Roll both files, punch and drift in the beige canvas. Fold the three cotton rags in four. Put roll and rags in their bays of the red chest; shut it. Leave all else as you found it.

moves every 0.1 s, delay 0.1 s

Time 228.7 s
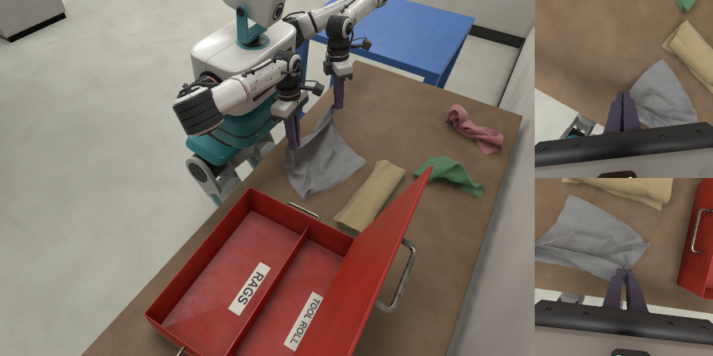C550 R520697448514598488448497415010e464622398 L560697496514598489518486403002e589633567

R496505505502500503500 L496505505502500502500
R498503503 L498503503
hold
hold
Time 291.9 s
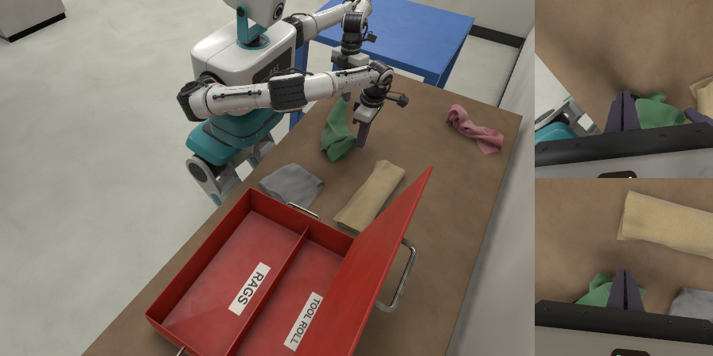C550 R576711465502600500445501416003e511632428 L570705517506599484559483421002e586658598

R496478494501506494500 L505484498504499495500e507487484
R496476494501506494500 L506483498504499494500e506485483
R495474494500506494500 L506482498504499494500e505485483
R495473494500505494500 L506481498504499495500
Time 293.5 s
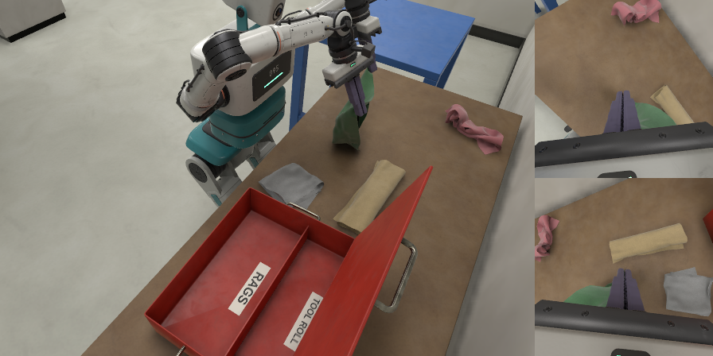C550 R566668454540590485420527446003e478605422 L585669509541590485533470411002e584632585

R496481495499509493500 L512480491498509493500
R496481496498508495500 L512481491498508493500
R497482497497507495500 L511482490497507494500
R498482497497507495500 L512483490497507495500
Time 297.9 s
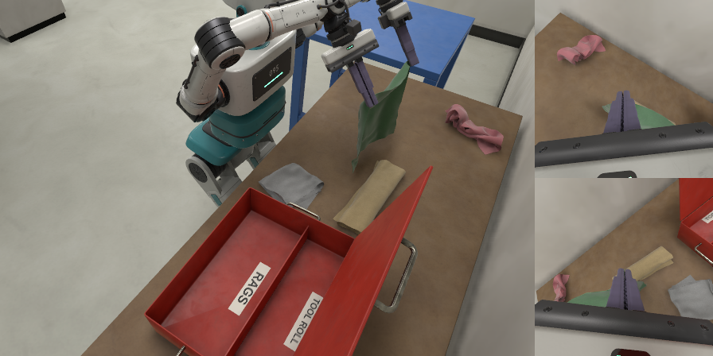C550 R569653442548578460413540473002e474600426 L609653490548577459493457410002e586634584

R501512499502500502500 L501513500502500502500
R497512502502500502500 L497512503502500502500
R494513505502500503500 L494514505502500503500
R492515506503501503500e500500500 L492514506503500504500
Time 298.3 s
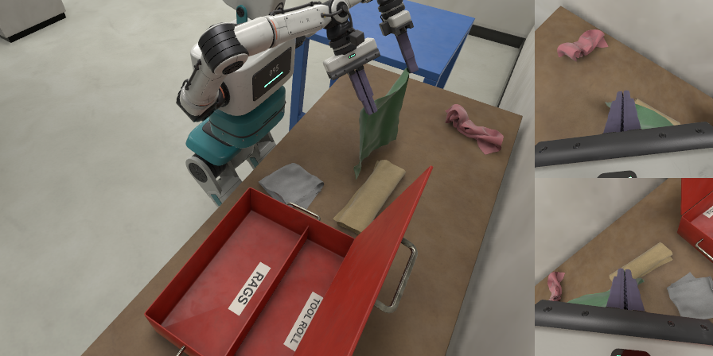C550 R569658441546580462412539474002e476602424 L609658490546580461494459409002e586635583

R490515508503501503500 L491514507503500503500
R490514508502500503500 L489515509503500503500
R489515510503500504500 L488515510503500504500
R487516511504500505500 L488515510503500504500
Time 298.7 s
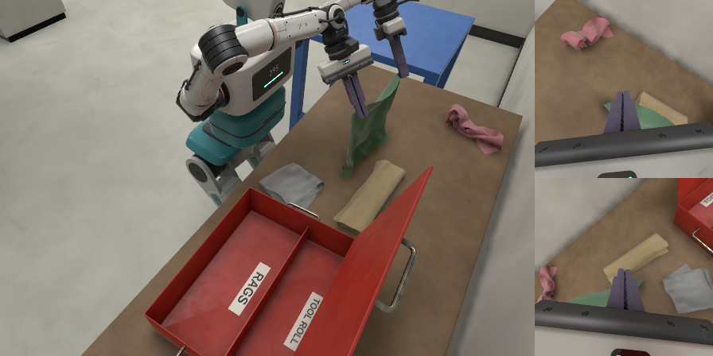C550 R565665445542584465410535476002e476603423 L604665494542584465496463407002e587637585

R486516511503500504500 L486516511503500504500
R485516512503500504500 L485516512504500504500
R484516513504500505500 L485516513504501505500
R484515513504500505500 L484516513504501505500
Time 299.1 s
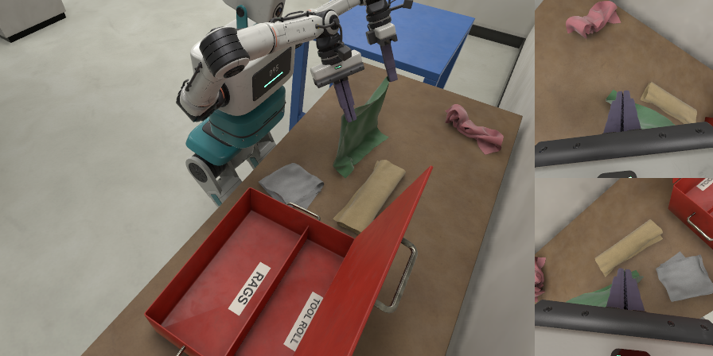C550 R558672450536588470407530477002e477604422 L598672499537588469498468405002e586639588

R484515513504500504500e499500500 L485515513504500504500
R485515512504500505500 L485515512504500505500
R485514512504500505500 L485515512504500505500e497501506
R485515512504500505500 L485514512504500505500
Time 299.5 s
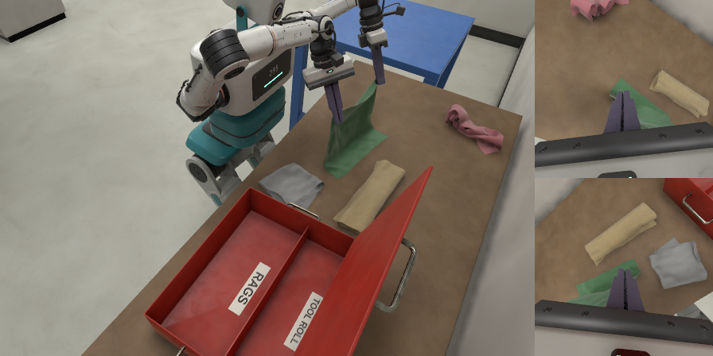C550 R551679456530592475406525479002e477604422 L591679504530592474500473404002e586642590

R485514512504500505500 L485513512504500505500
R486513511504500505500 L486514512504500505500
R487513511504500505500 L487514511504500505500
R488513510503500504500 L488513510504500504500
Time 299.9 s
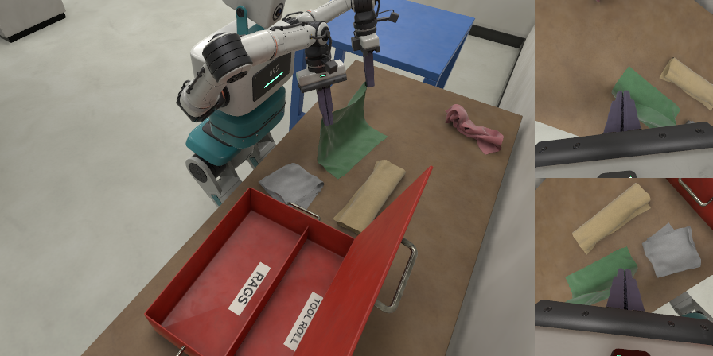C550 R546684460524595480404520480002e478606421 L586684509524595479502478403002e585643593

R488513510503500504500 L488512510504500504500
R488512510504500505500 L488512510504500505500
R489511509504500505500 L489512509504500505500
R490511508503500504500 L491511508503500504500
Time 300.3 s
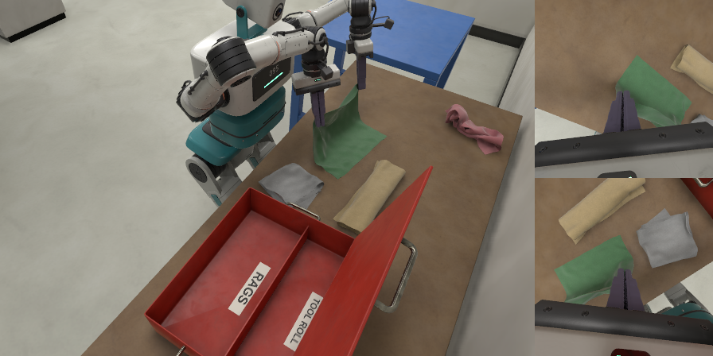C550 R540690466517598486403514481002e480607420 L580691514517597485503484401002e585645594

R492511506503500503500e503501500 L492510507503500503500
R493510506503500503500 L492510506503500503500
R493509505502501503500 L493510505503500503500
R493509505502501503500 L494509505502500503500
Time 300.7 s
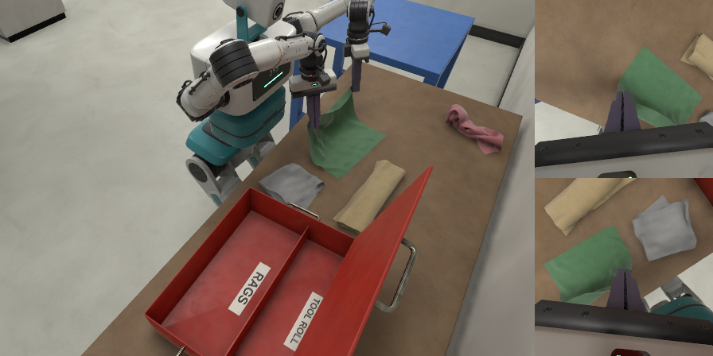C550 R537694468513599490402511481002e482608419 L576695517513599489504488401002e585646595

R495508505503500503500 L495507505502500503500
R496506504503499503500 L496506503503500503500
L498503501502500502500
R500501500500500501500
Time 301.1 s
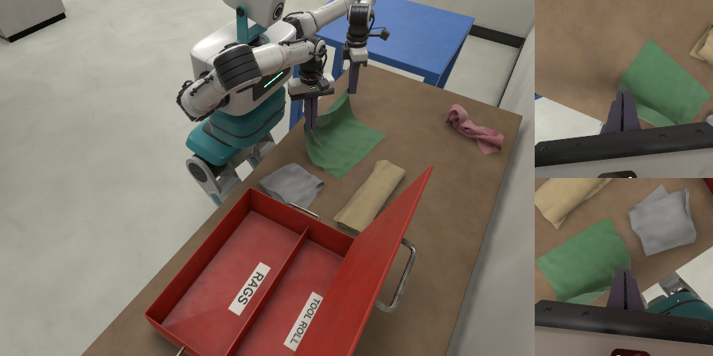C550 R534698470508599494402507482002e484610418 L574698518508599493505492400002e586647595

R500500500
hold
L500500500
hold
hold
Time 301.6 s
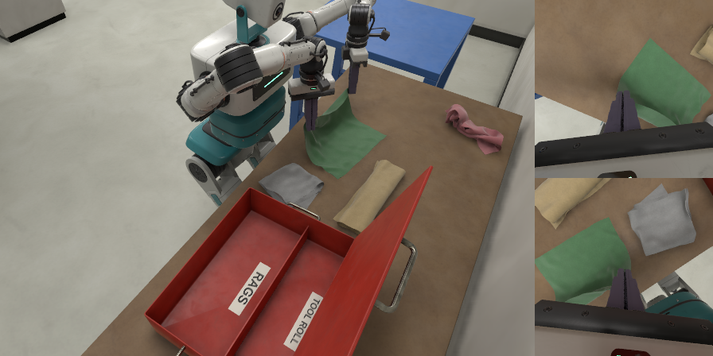C550 R534698470508599493402506482002e484610418 L574698518508599493505492400002e586647595

hold
R502500498500501500500 L503501498
R504501496500502500500 L506501495501501500500
R505501495501502501500 L508501494501502501500
R506501495 L509501493
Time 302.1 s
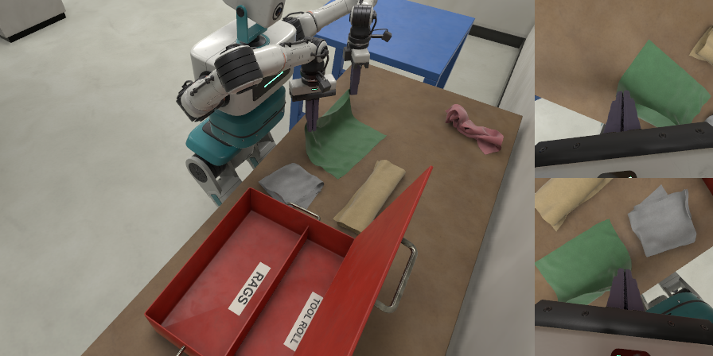C550 R535698469507600493402506483002e484611418 L576698517507600493503493400002e586647594

R508502494500501501500 L510502492500502500500
R509503492500502501500 L512503490500502500500
R511504490501502501500 L515504487501502501500e504496489
R513505487501502501500 L517505484501502501500
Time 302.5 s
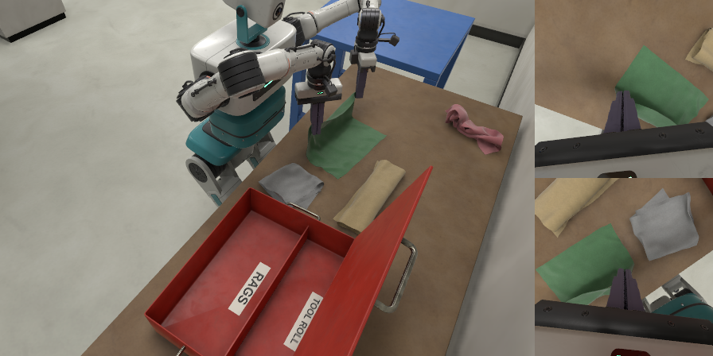C550 R539699466506600494401505486002e486613417 L581700513506600494501494400002e588648591

R515508484501503501500 L519507481501502501500
R517510483502503501500 L521510480501502501500
R518513483502501502500 L521513480502502502500
R518516483502501502500e510513495 L520516481502501502500
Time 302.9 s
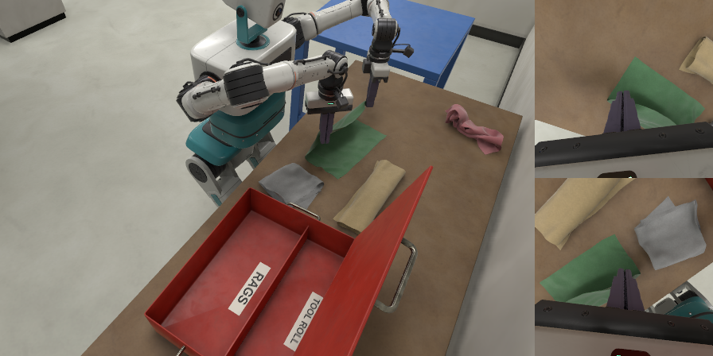C550 R546703459503600497401503489002e488617413 L589703505503600496498496400002e591647583

R516519484502501502500e510513496 L519519483502501501500
R514520485502501502500e510515496 L516520486502501501500
R513519488 L513519488501500501500
R511518490501500501500 L510518489501500501500
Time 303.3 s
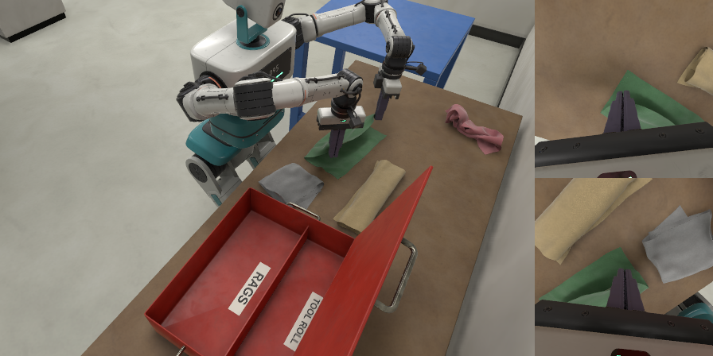C550 R553712452500600500400500491002e492624411 L597712498500600500496500400002e594649573

R509518491501500501500 L509518491501500501500
R508518492501500501500 L509518492501500501500
R507517493501500501500 L507517493501500501500
R506515494501500501500 L506515494501500501500e502504490
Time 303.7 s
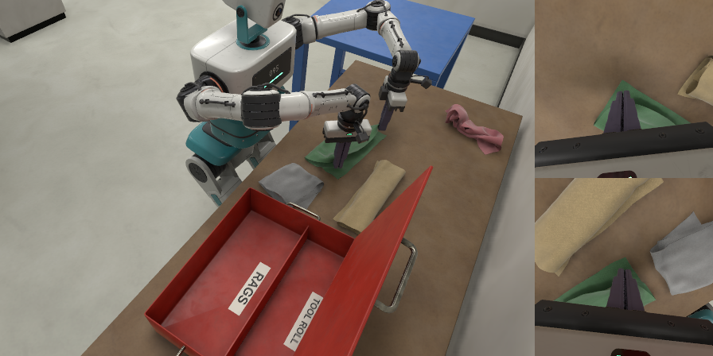C550 R556719449498600502400498490002e496630410 L601719494498600501497501400002e595652568

R505513495501500501500 L505513495e501501492
R504510496501500501500 L504510496501500501500
R502505498 L502505498
hold
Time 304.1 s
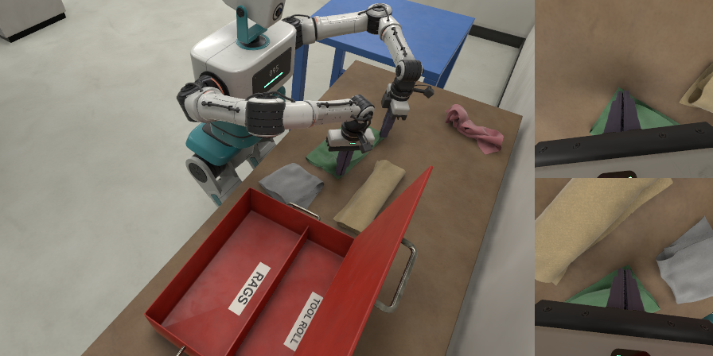C550 R559725446496600503401496490002e498635409 L603725492496600503497503400002e596654564

R500500500
hold
hold
R501500499 L501500500
R502500499 L502501499
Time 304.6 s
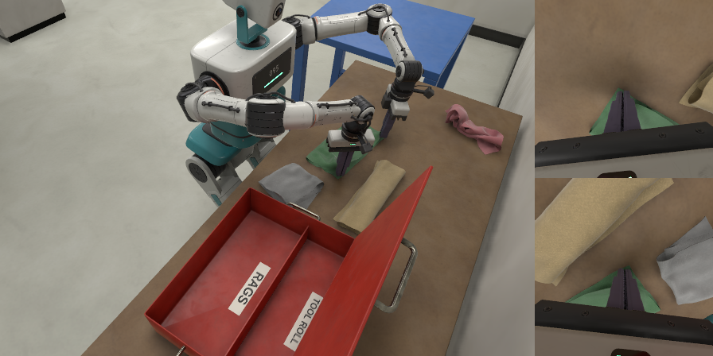C550 R559725446496600503401497490002e499635409 L603725492496600503497503400002e596654564

R502501499 L502501498
R501501499500500500518 L502500498500500500518
hold
L500500500
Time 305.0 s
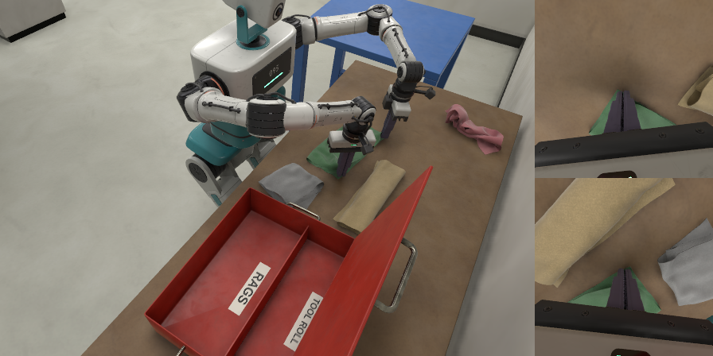C550 R559725446496600503401497490002e499635409 L604725491496600503497503400002e596654563

R500499500
R500499500500500501520 L500500500500500500520
hold
hold
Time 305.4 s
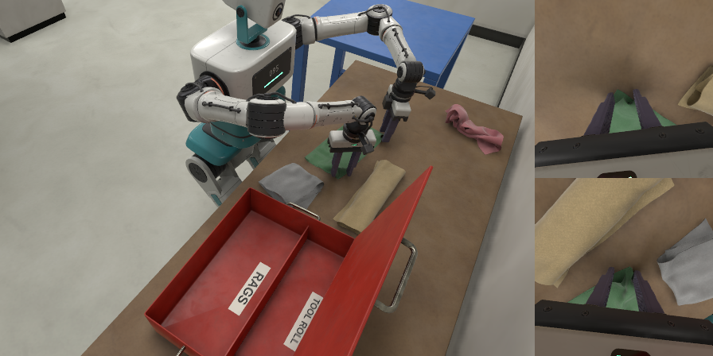C550 R559725445496600503401496490040e499635409 L604725491496600503497503400040e596654563

hold
R500499500500500499500 L500498500
R499493501499498499500 L500493500499503500500
R498486502497496498503 L500487500499505500503
R495480504496495498500e494483505 L500480500499505500500
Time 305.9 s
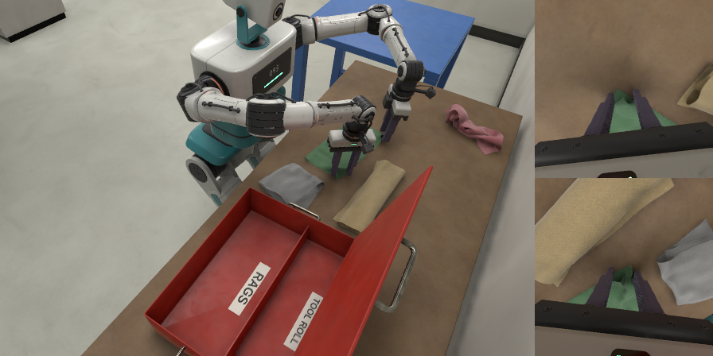C550 R559724446496600503401497489040e499635409 L604724491496600502495502400040e596654563

R493477505496495498500e493481506 L500476500498505500504
R493479506496495498500e493483505 L500478500498505500500
R493484507497494498500e494487505 L499484499499506500500
R494492510497492499500e498491505 L497492498500508502500
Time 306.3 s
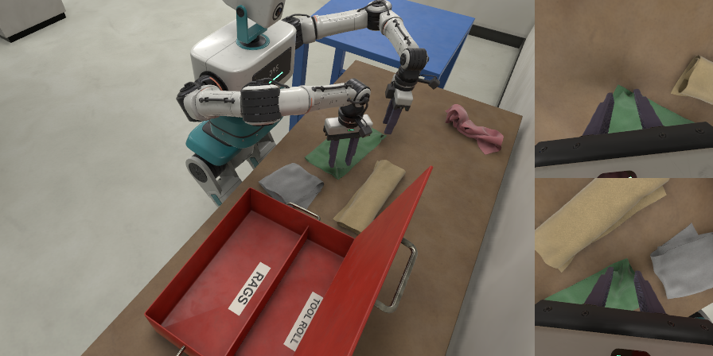C550 R557715448500600496402499481043e496627411 L604714491496600500487500401044e595651565

R495498513497491499500 L494499497501510503500
R498501518497490498500 L491501493502511503500
R500501522497489498500 L487501490502511503500
R502501525497489499500 L483501488502511504500
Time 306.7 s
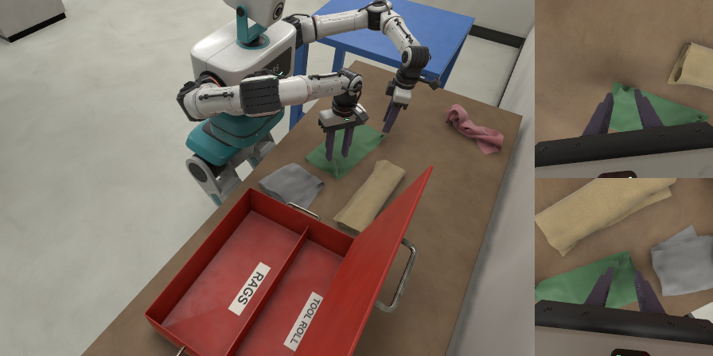C550 R555713454504600492405501468043e496624414 L601713489493600502473500404044e595650562

R503501528497490499500 L481502487502511504500
R505502531497490498500 L479502485502511503500
R505502531497489498500 L478502484502511503500
R506501531497489498500e512497525 L478502483501511504500e498499478
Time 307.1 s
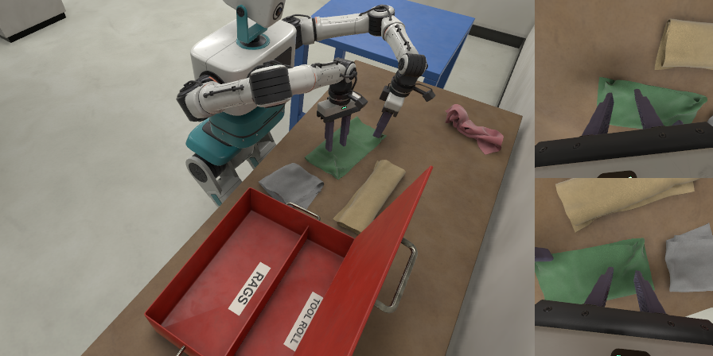C550 R556713466507599488412501453043e502623423 L593713483488599507457501410044e596651553

R506502530497489498500e511497525 L479501483501511504500
R506502528498489498500e511499522 L481501485501511503500
R505501526498490498500e509500520 L482502487502511504500
R505500521497490498500 L485501490502511504500
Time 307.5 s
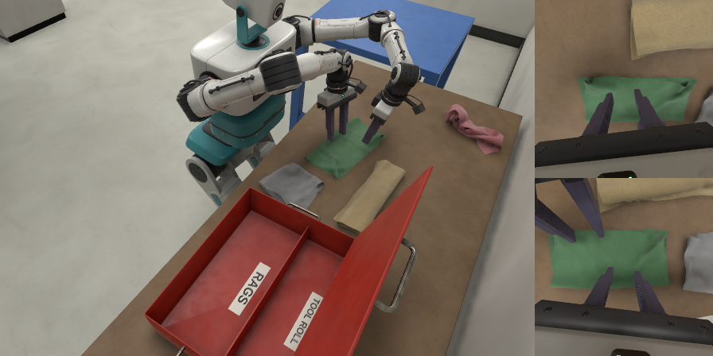C550 R558714478512598485420500440043e508622433 L585714477485598511444501417044e594650543

R504501516497490498500 L489500492501510503500
R502500509499494499500 L494500495500506502500
hold
hold
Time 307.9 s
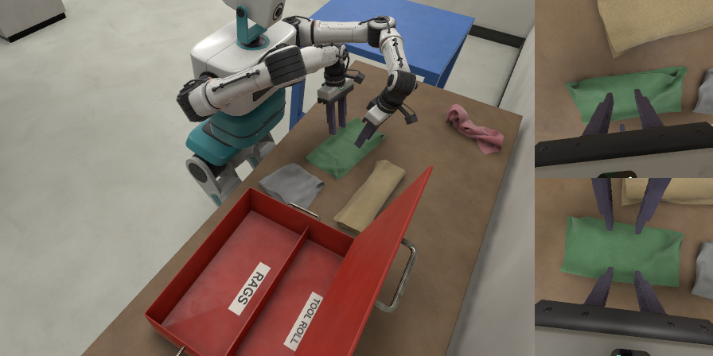C550 R560714487517597483430500429043e510623439 L579714472482597516431499428044e593652536

R500501500500500500500 L500500501500500500500
L500501500
R501505500 L500505500
R502510500 L499510499
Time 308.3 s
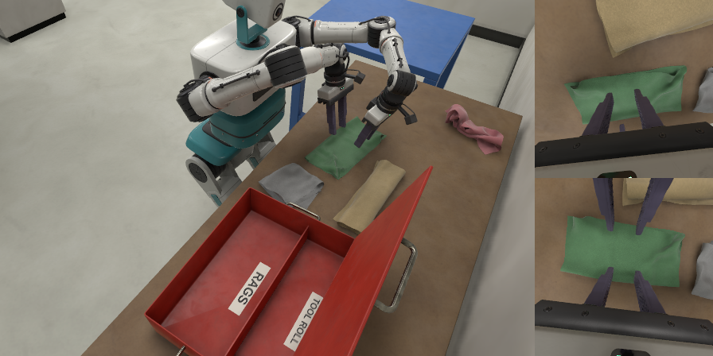C550 R560714487517597483430500429043e510623439 L579714473482597516431499428044e593652537

R503514500 L498514499
R503515501 L498515499
R502514501 L498514499
R502513500 L499513499
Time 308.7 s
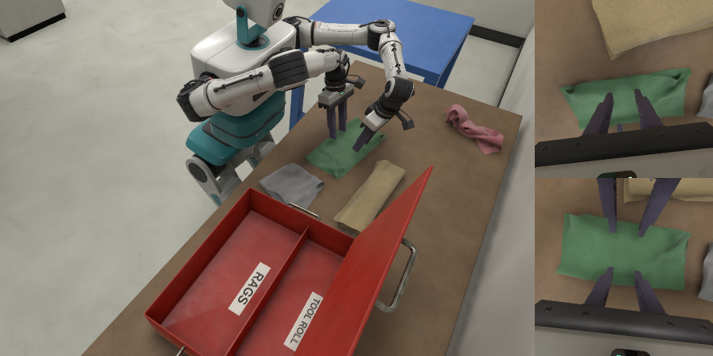C550 R561720487517597483430499429043e512625440 L578720472482597516431499428044e593655536

R500512500 L499512499
R500510500 L499510500
R500508500 L500508500
R500506500 L501506500e500500499
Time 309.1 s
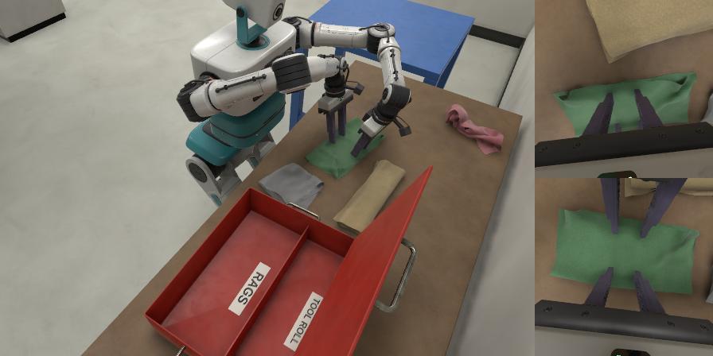C550 R562725487517597483430500429043e514628441 L578725472482597516431499428044e593657536

R500503500500500500497 Le500499500
R500501500500500500496 L500502500500500500497
R500501500500500500492 L500502500500500500490
L500501500500500500490
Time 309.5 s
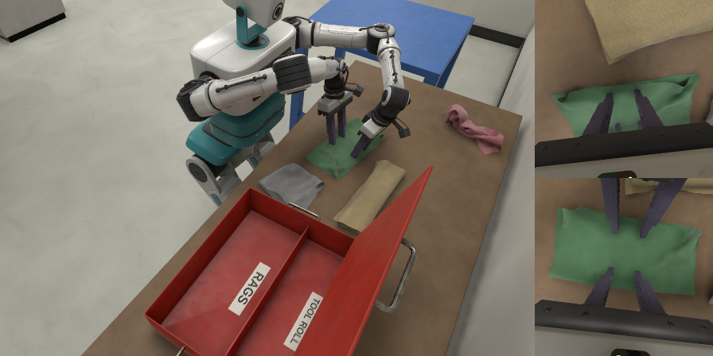C550 R562726487517597483430500429043e514629441 L578726472482597516431499428044e593658536

hold
hold
R500501499500500500495 L500502500500500500497
hold
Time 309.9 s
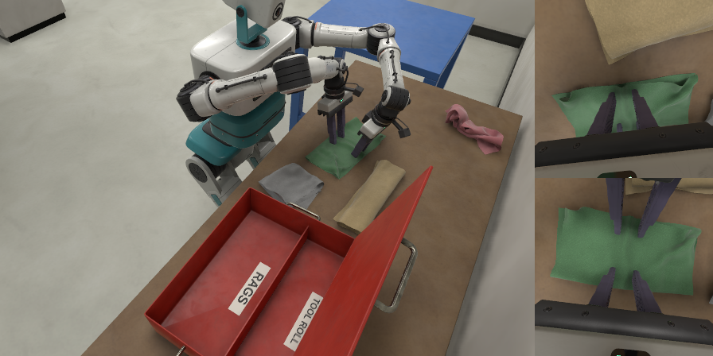C550 R562726487517597483430500429035e514628441 L578726472482597516431499428034e593658536

hold
R500501500500500500495 L500501500500500500494
hold
hold
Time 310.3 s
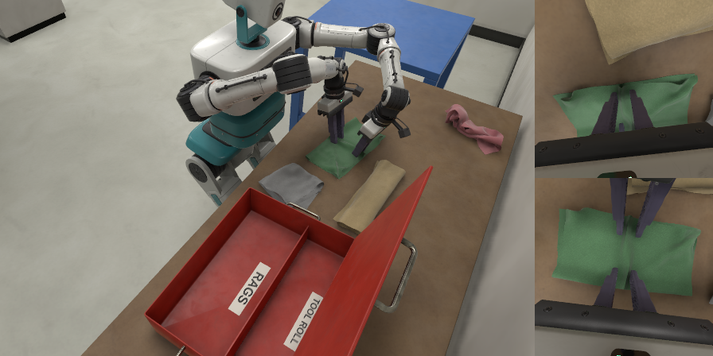C550 R562726487517597483430500429026e514628441 L578726472482597516431499428025e593658536

R500501500500500500495 L500502500500500500495
hold
R500501499500500500493 L500501500500500500494
hold
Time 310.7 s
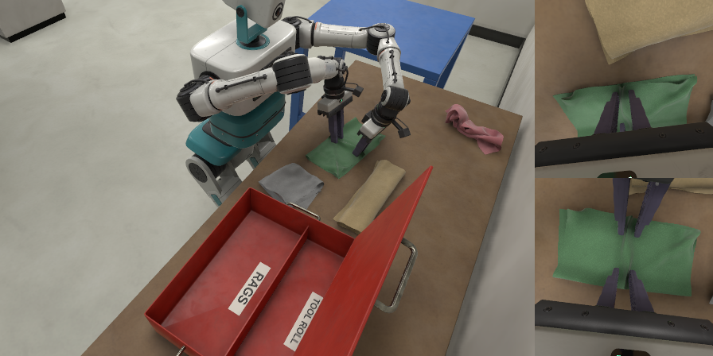C550 R562726487517597483430500429021e514628441 L578726472482597516431500428020e593658536

hold
R500501500500500501495 L500501500500500500494
hold
R500501500500500500497
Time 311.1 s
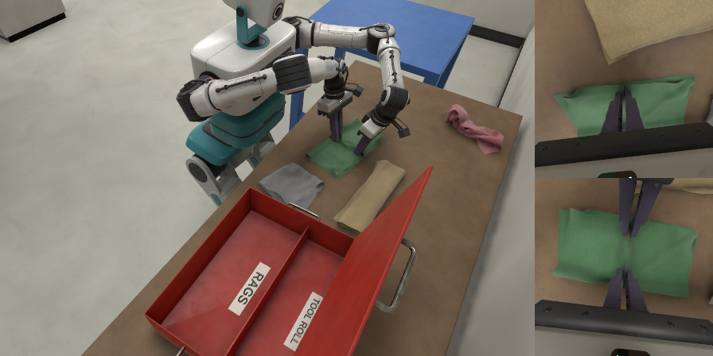C550 R562726487517597483430500429008e514629441 L578726472482597516431500428007e593658536

hold
R500501500500500500507
hold
hold
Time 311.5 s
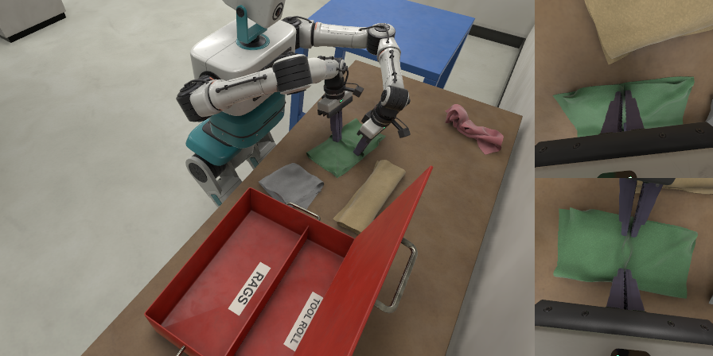C550 R562726487517597483430500429002e514629441 L578726472482597516431500428007e593658536

hold
R500501500500500500497
hold
hold
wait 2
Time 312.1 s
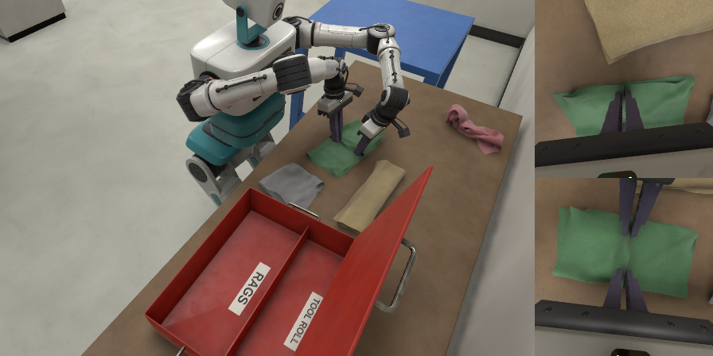C550 R562726487517597483430500429003e514629441 L578726472482597516431500428007e593657536

R500501500500500500507
hold
hold
hold
R500501500500500500497
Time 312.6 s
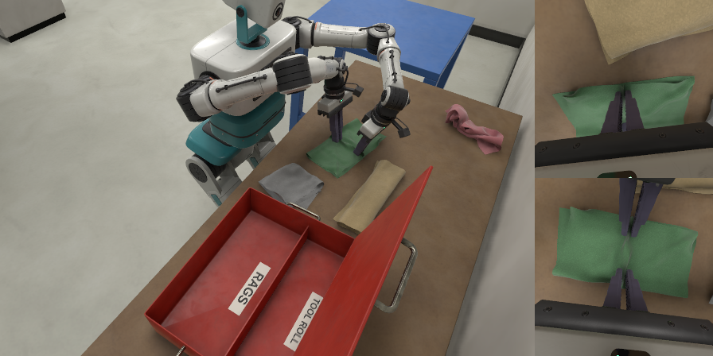C550 R562726487517597483430500429009e514628441 L578726472482597516431500428007e593657536

hold
hold
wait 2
R500501500500500500495 L500501500500500501495
R500500500
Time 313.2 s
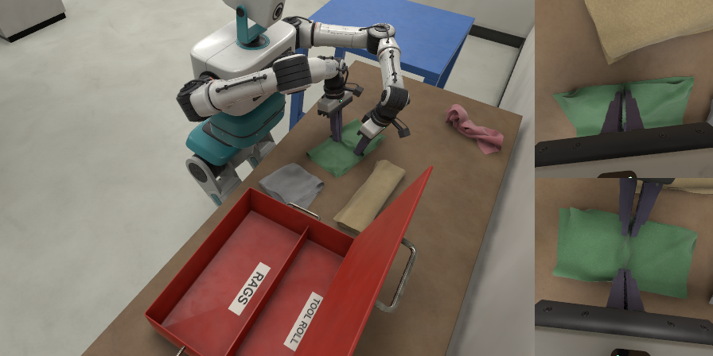C550 R562726487517597483430500429002e514628441 L578726472482597516431499428007e593657536

L501500500
hold
hold
hold
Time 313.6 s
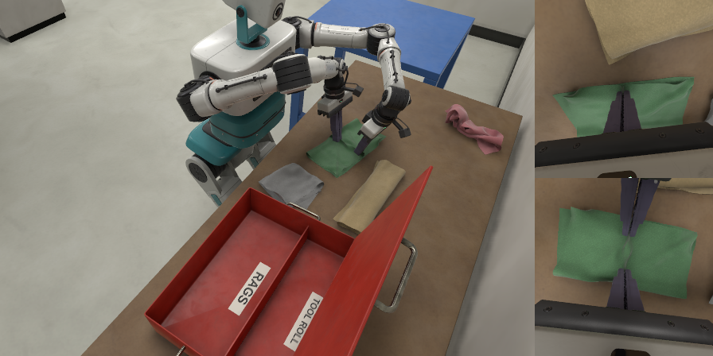C550 R562726487517597483430500429002e514628441 L578726472482597516431499428002e593658536

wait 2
R500499500 L500499500
R500494500 L500494500
R500488500 L500488500
R500484500e495491500 L500484500
R500482500e494490500 L500482500
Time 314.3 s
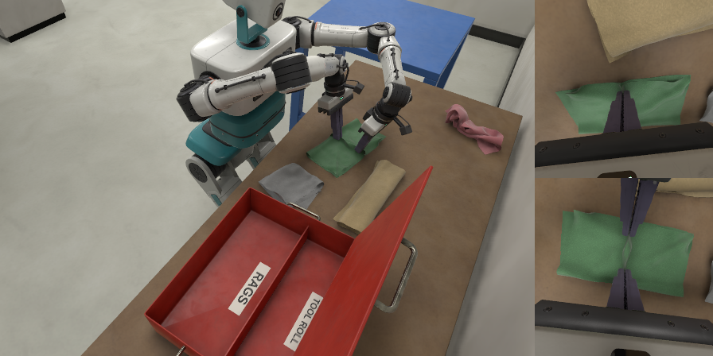C550 R562723487517597483430500429002e514627440 L578723472482597516431499428002e593657536

R500484500e495493499 L499484500
R500488500e496495499 L500488500
R500493500 L500493500
hold
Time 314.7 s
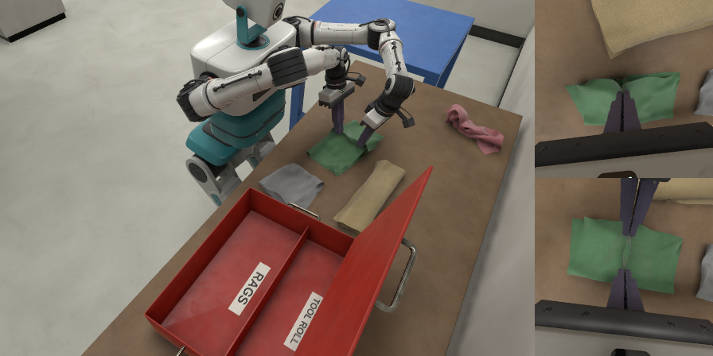C550 R562716487517597483430500429002e511624440 L578716472482597516431499428002e593653536

hold
hold
R500504500 L501505500499500498500
R500508500 L501510500497500496500
R500510500 L501512500496500495500e502498508
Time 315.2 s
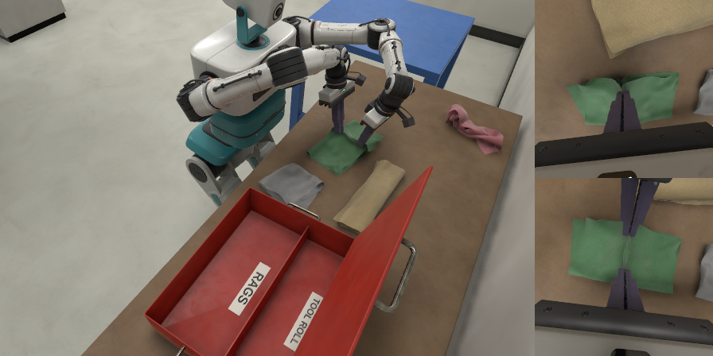C550 R562717487517597483430500429002e511624440 L578717472483597516431499428002e593653536

R500511500 L501512499495500495500
R500511500 L500510499495500496500
R500511500 L501508500496500496519
R500509500 L501505499496500495500
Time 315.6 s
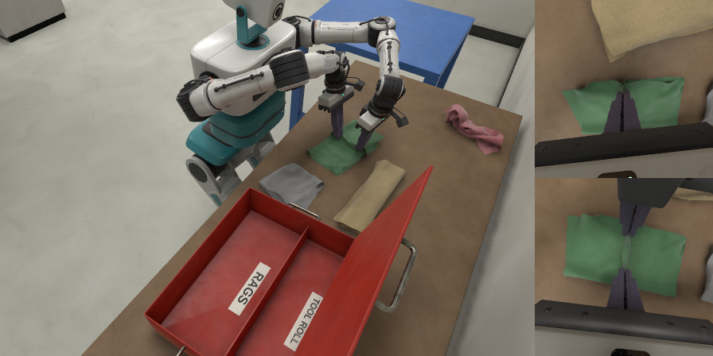C550 R562721487517597483430500429002e513626441 L578722472489599510431500428002e594654540

R500507500 L500502499495500495540
R499504501 L500500499495500495500
L501500500495500496500
L500502500497500498500
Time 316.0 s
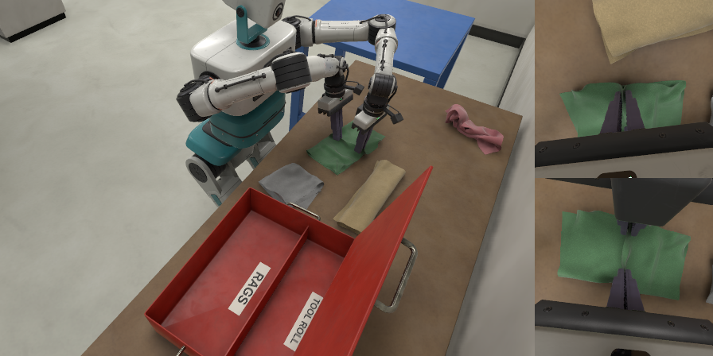C550 R562725487517597483430500429002e514627441 L578723471497600502431500428019e595653543

L500504500
L500506500
L500507500
L500507500
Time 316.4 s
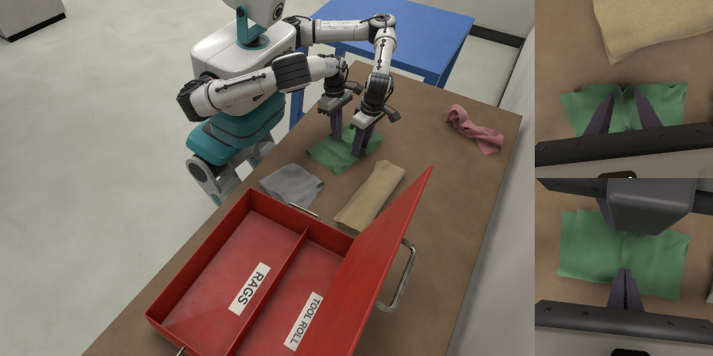C550 R562725487517597483430500429002e514627441 L578725471499600500431499428042e595654545

L500506500
L500504500
hold
L500502500500500500493
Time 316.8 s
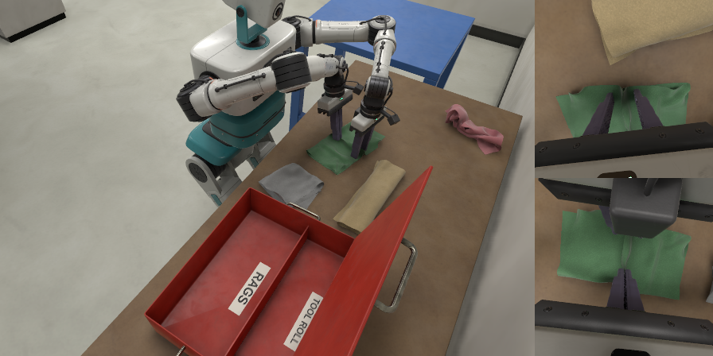C550 R562725487517597483430500429002e514627441 L578727471499600499431499428042e595655545

hold
hold
L500502500500500500504
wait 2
L500502500500500500495
hold
